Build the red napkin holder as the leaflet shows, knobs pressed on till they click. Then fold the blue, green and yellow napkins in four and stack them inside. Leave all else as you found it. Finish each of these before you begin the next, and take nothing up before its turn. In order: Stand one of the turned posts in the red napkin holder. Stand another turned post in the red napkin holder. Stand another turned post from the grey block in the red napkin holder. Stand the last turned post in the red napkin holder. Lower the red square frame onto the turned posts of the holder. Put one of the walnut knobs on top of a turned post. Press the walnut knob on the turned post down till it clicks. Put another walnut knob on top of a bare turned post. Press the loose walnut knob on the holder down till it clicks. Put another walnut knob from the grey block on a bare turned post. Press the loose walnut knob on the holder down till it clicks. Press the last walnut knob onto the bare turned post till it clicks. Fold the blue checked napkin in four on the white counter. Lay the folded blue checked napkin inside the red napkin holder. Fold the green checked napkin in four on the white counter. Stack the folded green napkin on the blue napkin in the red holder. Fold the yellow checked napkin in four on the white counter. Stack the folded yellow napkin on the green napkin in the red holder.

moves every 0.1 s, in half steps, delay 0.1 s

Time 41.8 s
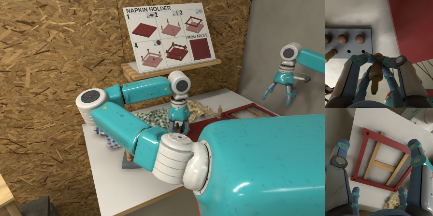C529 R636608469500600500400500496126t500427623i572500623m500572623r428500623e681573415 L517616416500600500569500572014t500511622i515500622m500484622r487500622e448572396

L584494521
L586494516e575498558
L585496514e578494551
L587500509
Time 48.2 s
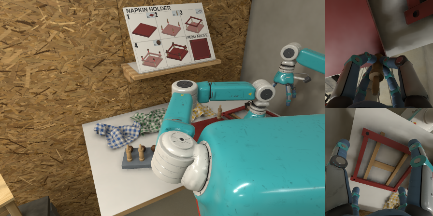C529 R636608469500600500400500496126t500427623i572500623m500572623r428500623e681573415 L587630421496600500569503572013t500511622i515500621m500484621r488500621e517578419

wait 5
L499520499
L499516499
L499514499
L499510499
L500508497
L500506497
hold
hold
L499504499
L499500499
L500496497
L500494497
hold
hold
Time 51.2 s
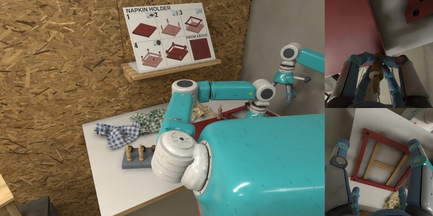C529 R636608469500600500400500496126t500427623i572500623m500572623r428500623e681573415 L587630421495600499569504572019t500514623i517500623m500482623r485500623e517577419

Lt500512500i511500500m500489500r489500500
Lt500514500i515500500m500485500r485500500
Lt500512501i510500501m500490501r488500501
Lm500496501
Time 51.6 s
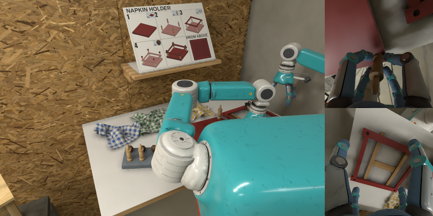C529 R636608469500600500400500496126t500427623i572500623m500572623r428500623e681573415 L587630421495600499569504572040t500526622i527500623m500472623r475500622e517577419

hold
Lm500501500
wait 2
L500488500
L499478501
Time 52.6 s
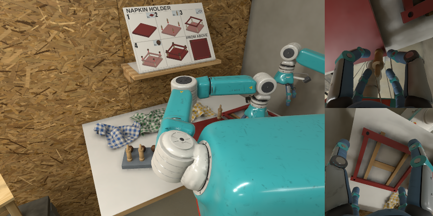C529 R636608469500600500400500496126t500427623i572500623m500572623r428500623e681573415 L587622421496600500569503572045t500529623i530500623m500470623r471500623e517574419

L491438498501500496500
L483444498
L465458497
L446472497501502499500
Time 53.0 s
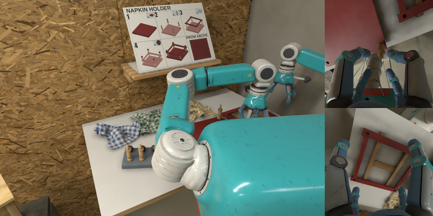C529 R636608469500600500400500496126t500427623i572500623m500572623r428500623e681573415 L583609421499600501569500572045t500529623i530500623m500470623r471500623e512566418

L428486496
L416494494
L412500492
L412500492
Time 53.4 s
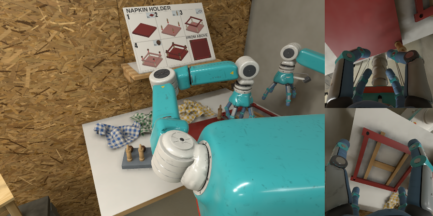C529 R636608469500600500400500496126t500427623i572500623m500572623r428500623e681573415 L566607420500600501570499572045t500529623i530500623m500470623r471500623e494566418

L411500494
L412500495
L412500495
L411500494
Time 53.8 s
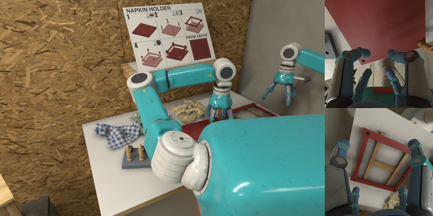C529 R636608469500600500400500496126t500427623i572500623m500572623r428500623e681573415 L546608420500600501570499572045t500529623i530500623m500470623r471500623e475568414

L410500491
L413500488
L415500486
L413502485
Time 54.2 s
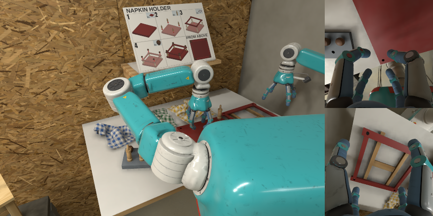C529 R636608469500600500400500496126t500427623i572500623m500572623r428500623e681573415 L529608418500600501570499572045t500529623i530500623m500470623r471500623e461569407

L413502482
L414502481
L414502481
L413502479
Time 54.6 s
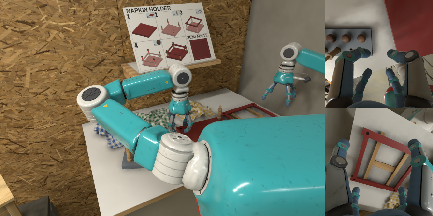C529 R636608469500600500400500496126t500427623i572500623m500572623r428500623e681573415 L510609415500600501570499572045t500529623i530500623m500470623r471500623e445570392

L413504479
L413504482
L413502482
L416502482
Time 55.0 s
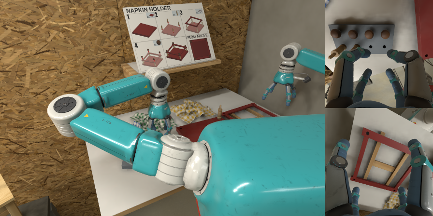C529 R636608469500600500400500496126t500427623i572500623m500572623r428500623e681573415 L489611410500600501570499572045t500529623i530500623m500470623r471500623e431566367

L424508482
L437512486
L456516489
L473518494
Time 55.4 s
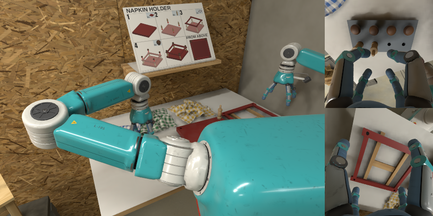C529 R636608469500600500400500496126t500427623i572500623m500572623r428500623e681573415 L475614407500600501570499572045t500529623i530500623m500470623r471500623e428561351

L487516496
L497510497
L501504499
L501500499
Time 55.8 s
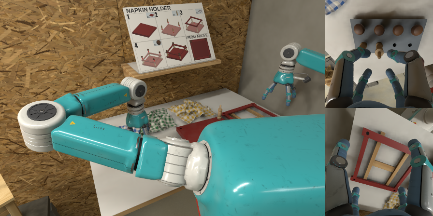C529 R636608469500600500400500496126t500427623i572500623m500572623r428500623e681573415 L473617407500600501570499572045t500529623i530500623m500470623r471500623e428561350

hold
hold
L499502499499498499500
L499506499
L501516499
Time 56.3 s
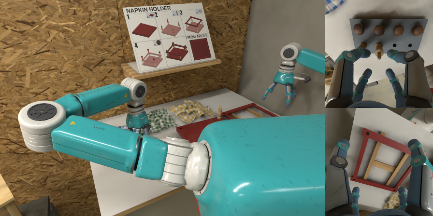C529 R636608469500600500400500496126t500427623i572500623m500572623r428500623e681573415 L473617407500600500569500572045t500529623i530500623m500470623r471500623e428561350

L501524499
L501532499
L501538499
L501540499499500501500
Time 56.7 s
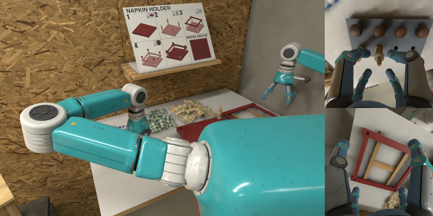C529 R636608469500600500400500496126t500427623i572500623m500572623r428500623e681573415 L473624407500600500569500572045t500529623i530500623m500470623r471500623e428563351

L501538499
L500534497
L500528497
L500518500499500499500
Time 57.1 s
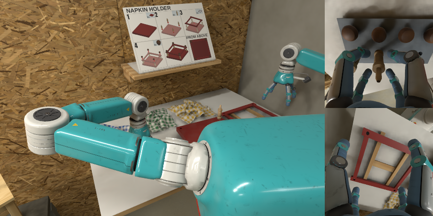C529 R636608469500600500400500496126t500427623i572500623m500572623r428500623e681573415 L473632407499600500569501572045t500529623i530500623m500470623r471500623e428566353

L500510500
hold
hold
hold
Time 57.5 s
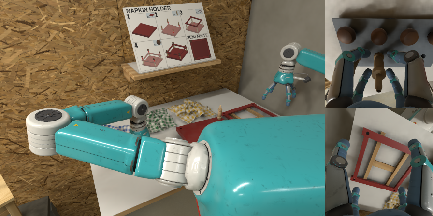C529 R636608469500600500400500496126t500427623i572500623m500572623r428500623e681573415 L474635407500600499569501572045t500529623i530500623m500470623r471500623e427568354

Lt500495500i495500500m500505500r505500500
hold
Lt500495500i495500500m500505500
Lt500495500i495500500m500505500r505500500
Lt500495500i495500500m500505500r505500500
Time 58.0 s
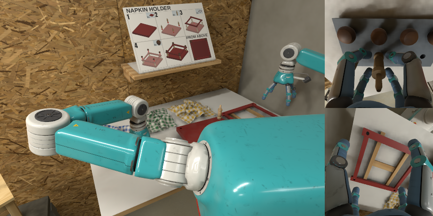C529 R636608469500600500400500496126t500427623i572500623m500572623r428500623e681573415 L473635407500600499569501572036t500524623i525500623m500475623r475500623e427568354

Lt500495500i495500500m500505500r505500500
Lt500495500i495500500m500505500r505500500
Lt500495500i495500500m500505500r505500500
Lt500495500i495500500m500505500r505500500
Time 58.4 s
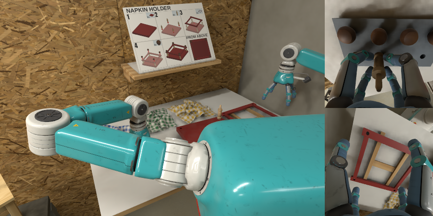C529 R636608469500600500400500496126t500427623i572500623m500572623r428500623e681573415 L473635407500600499569501572026t500519623i521500623m500480623r480500623e427568354

Lt500495500i494500500m500505500r505500500
Lt500495500i494500500m500505500r505500500
Lt500500499i496500500m500501500r501500500
Lt500485491i478500487m500523487r522500487
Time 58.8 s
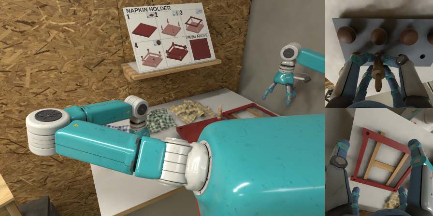C529 R636608469500600500400500496126t500427623i572500623m500572623r428500623e681573415 L473634407500600499569501572018t500515624i516500624m500483624r484500624e427568354

Lt500472478i462500466m500539466r538500466
Lt500464466i456500446m500545446r545500447
Lt500465468i457500448m500544448r544500449
Lt500466469i457500450m500544450r543500451
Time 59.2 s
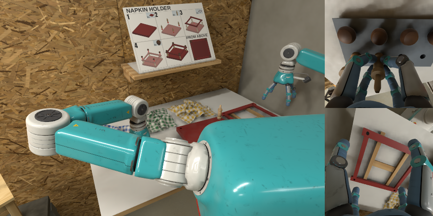C529 R636608469500600500400500496126t500427623i572500623m500572623r428500623e681573415 L473635407500600499569501572014t500513622i514500623m500485623r486500622e427568354

Li457500451
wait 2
L501494499
L501490499
L499484499503500500500
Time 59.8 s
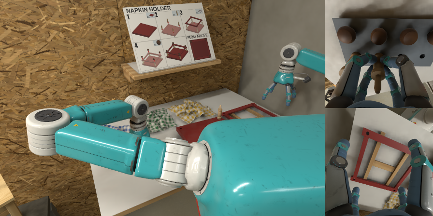C529 R636608469500600500400500496126t500427623i572500623m500572623r428500623e681573415 L474634407500600499569501572014t500513622i513500622m500485622r486500622e427568354

L499478499
L501470499
L501464499
L500454500
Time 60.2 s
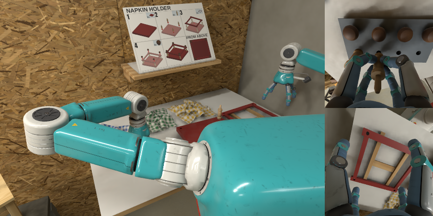C529 R636608469500600500400500496126t500427623i572500623m500572623r428500623e681573415 L474629407500600500569500572014t500513622i513500622m500485622r486500622e428566352

L501446501
L512448514
L522456526
L537470542e510522569
